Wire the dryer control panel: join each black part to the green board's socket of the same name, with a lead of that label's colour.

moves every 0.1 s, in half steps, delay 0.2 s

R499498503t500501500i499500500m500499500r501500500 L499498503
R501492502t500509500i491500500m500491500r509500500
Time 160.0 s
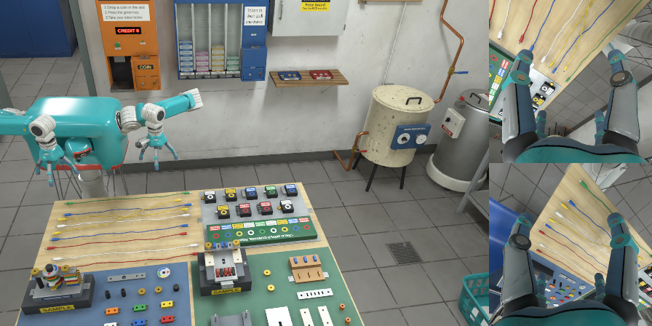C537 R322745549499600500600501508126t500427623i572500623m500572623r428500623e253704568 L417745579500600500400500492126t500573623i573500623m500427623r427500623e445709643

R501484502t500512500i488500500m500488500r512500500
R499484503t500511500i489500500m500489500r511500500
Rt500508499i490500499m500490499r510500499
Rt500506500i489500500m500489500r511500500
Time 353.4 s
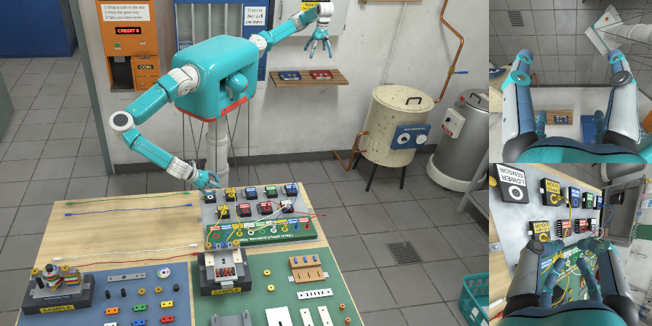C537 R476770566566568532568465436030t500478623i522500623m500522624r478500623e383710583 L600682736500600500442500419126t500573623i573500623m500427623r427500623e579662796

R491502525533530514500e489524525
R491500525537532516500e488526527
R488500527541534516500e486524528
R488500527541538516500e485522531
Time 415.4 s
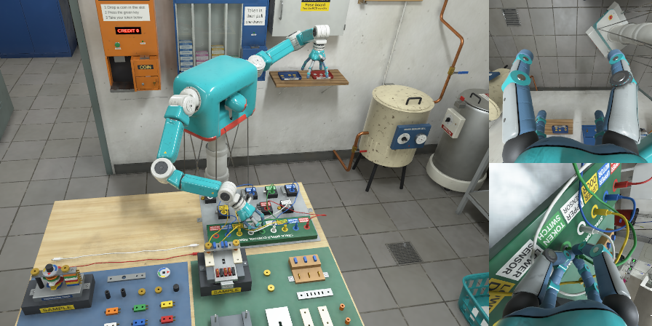C537 R527803539567570477521452415000t500500619i512500621m500514622r494500622e422758573 L600710736500600500442500419126t500573623i573500623m500427623r427500623e579690796

hold
R499508498
R499514498
R499518498
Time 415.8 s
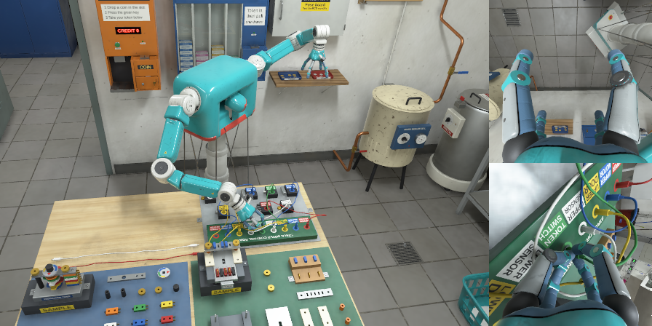C537 R527804539568570477521452415000t500500619i512500621m500514622r494500622e423758573 L600710736500600500442500419126t500573623i573500623m500427623r427500623e579690796

R499522498
R499522498
R500524500
hold
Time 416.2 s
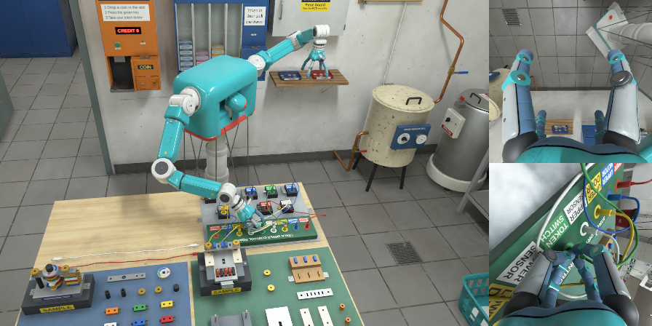C537 R527805539568569477521451415000t500500619i512500621m500514622r494500622e423758574 L600710736500600500442500419126t500573623i573500623m500427623r427500623e579690796

hold
hold
R499514498
R499506498
R500500500
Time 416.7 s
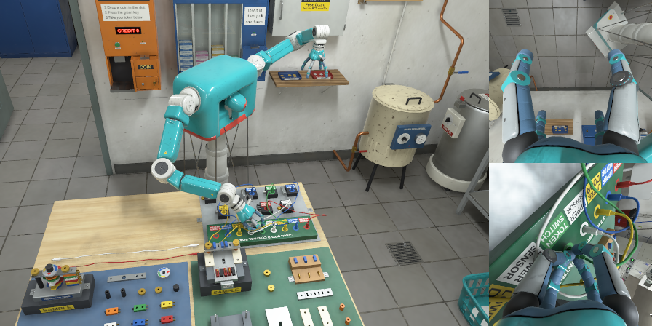C537 R527805539568569476521451415000t500500619i512500621m500514622r494500622e423759574 L600710736500600500442500419126t500573623i573500623m500427623r427500623e579690796

R500494500
hold
hold
hold
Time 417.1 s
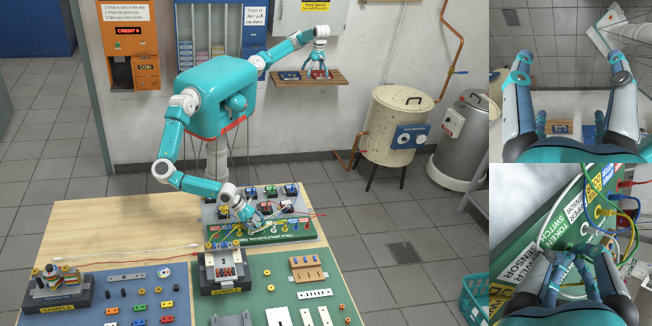C537 R527805539567571477522452415000t500500619i512500621m500514622r494500622e423758573 L601710736500600500442500419126t500573623i573500623m500427623r427500623e579690796

hold
Rt500522479i465500466m500463465r537500459
R499498498t500506492i479500484m500477483r521500481
Rt500486502i501500498m500499498r495500497
R498496501t500478505i510500502m500508502r485500501
R498494501i511500502m500509502
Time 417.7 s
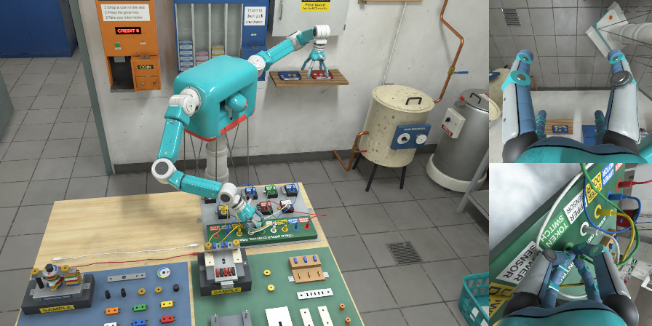C537 R527805538567571477521452415002t500498618i513500621m500514621r493500621e423758573 L601710736500600500442500419126t500573623i573500623m500427623r427500623e579690796

R497486502t500488503i511500502m500509502
R485472506t500494501i505500501m500505501r493500501
R473450508t500498500i501500500m500501500r497500500
R465418508i498500500m500499500
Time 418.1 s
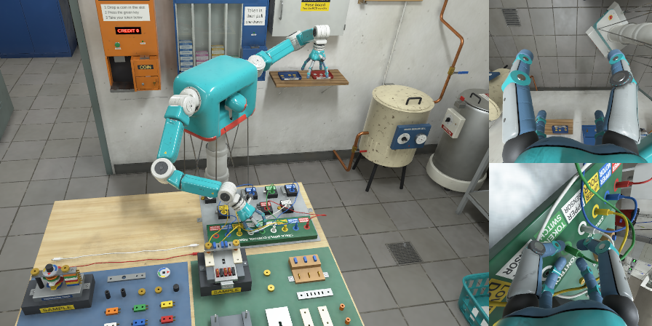C537 R526802539567570477521452415031t500479623i524500623m500523623r480500623e421757573 L601710736500600500442500419126t500573623i573500623m500427623r427500623e579690796

R460394506
R449386499
R432396490
R408426483503502501500
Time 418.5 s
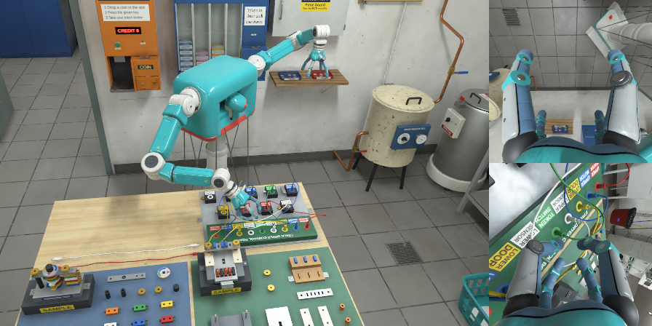C537 R516781539567570477521452415031t500478623i522500623m500522623r478500623e410745569 L601710736500600500442500419126t500573623i573500623m500427623r427500623e579690796

R393456480507506501500e408414519
R413476487520520498500
R441488492533534498500
R456496495540540498500
